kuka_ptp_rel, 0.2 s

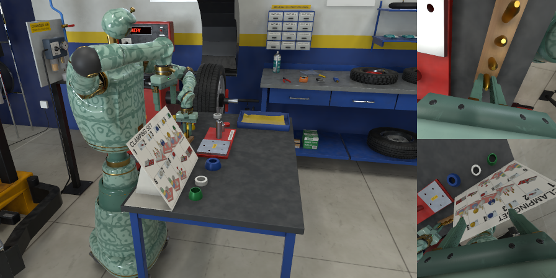R joints 136 51 -111 119 -97 108 -136, 379 -220 339, 0 0 -100, -26 -97 0, 95. L joints 68 47 -92 124 92 -99 21, 340 177 41, 1 0 -100, -100 -1 -1, 15. Torso joints 370. Base. Camera 817 -1324 723, -21 88 -41, 97 23 -1

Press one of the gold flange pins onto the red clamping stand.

L: PTP_REL {A1 0.47, A2 0.10, A3 0.07, A4 0.29, A5 0.62, A6 -0.32, A7 0.23}
L: GRIP(0.0)
